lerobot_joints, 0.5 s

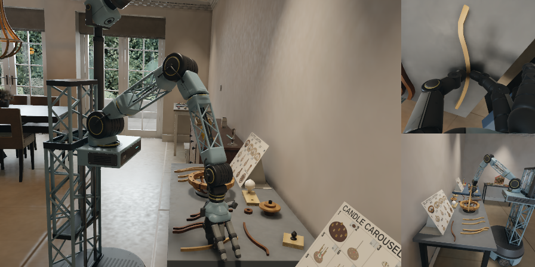R joints 21 51 -14 101 22 31 6, 632 -354 23, 0 0 -100, 58 -82 -1, 4, tips 0 -15 175, 30 118 162, 0 13 177, -30 118 162. Torso joints 493. Base. Camera 655 -1475 674, -8 98 -20, 99 10 5
{"j1.pos": 21.2, "j2.pos": 51.1, "j3.pos": -14.3, "j4.pos": 100.6, "j5.pos": 21.9, "j6.pos": 31.4, "j7.pos": 5.5, "grip.pos": 3, "thumb_x.pos": 0.0, "thumb_y.pos": -15.1, "thumb_z.pos": 175.2, "index_x.pos": 30.3, "index_y.pos": 118.2, "index_z.pos": 162.4, "middle_x.pos": 0.0, "middle_y.pos": 12.6, "middle_z.pos": 177.1, "ring_x.pos": -30.3, "ring_y.pos": 118.4, "ring_z.pos": 162.5, "t1.pos": 493.4, "forward.pos": 0.0, "left.pos": 0.0, "turn_left.pos": 0.0}

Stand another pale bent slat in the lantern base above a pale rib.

{"j1.pos": 20.6, "j2.pos": 46.0, "j3.pos": -14.4, "j4.pos": 108.0, "j5.pos": 22.0, "j6.pos": 28.8, "j7.pos": 5.3, "grip.pos": 0, "thumb_x.pos": 0.0, "thumb_y.pos": -6.2, "thumb_z.pos": 172.3, "index_x.pos": 30.3, "index_y.pos": 103.0, "index_z.pos": 172.7, "middle_x.pos": 0.0, "middle_y.pos": 0.8, "middle_z.pos": 172.0, "ring_x.pos": -30.3, "ring_y.pos": 103.7, "ring_z.pos": 172.3, "t1.pos": 493.5, "forward.pos": 0.0, "left.pos": 0.0, "turn_left.pos": 0.0}
